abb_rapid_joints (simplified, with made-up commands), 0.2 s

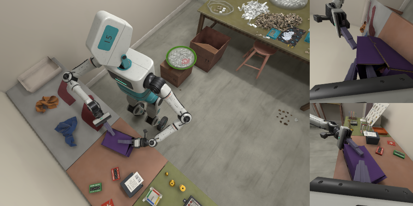R joints 75 34 -95 112 -122 31 18, 454 78 142, 28 74 -61, 94 -35 0, 0. L joints 2 51 -27 99 -39 37 -171, 466 148 105, 47 -87 -13, -37 -6 -93, 24. Torso joints 377. Base. Camera 473 574 1280, -32 -29 -90, -55 83 -7
T_ROB_R: MoveAbsJ [74.8,34.3,-95.4,111.5,-121.6,31.0,18.4], v10, fine, tool0;
T_ROB_R: g_MoveTo 0.0;
T_ROB_L: MoveAbsJ [1.9,51.4,-26.9,98.7,-38.5,37.3,-171.0], v10, fine, tool0;
T_ROB_L: g_MoveTo 24.4;
Set_torso [376.6];
Set_base [0.0,0.0,0.0];

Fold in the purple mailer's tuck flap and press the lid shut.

T_ROB_R: MoveAbsJ [73.9,34.3,-95.5,111.5,-122.9,30.8,18.9], v30, fine, tool0;
T_ROB_L: MoveAbsJ [-4.6,51.0,-18.2,99.5,-41.2,41.9,-169.3], v200, fine, tool0;
T_ROB_L: g_MoveTo 24.2;
